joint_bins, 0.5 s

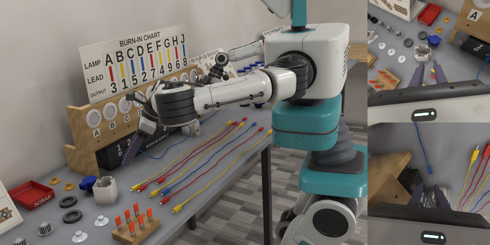R joints 84 61 -97 84 110 -50 -50, 579 -295 858, 33 44 -83, -87 48 -10, 36. L joints 92 56 -100 113 -128 81 -86, 546 324 903, 50 29 -82, 51 -86 1, 30. Torso joints 333. Base. Camera -138 1121 1393, 47 -81 -35, -88 -46 -11

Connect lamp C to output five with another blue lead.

115 127 132 111 146 129 124 71 127 130 127 128 126 133 133 59 128 128 128 128
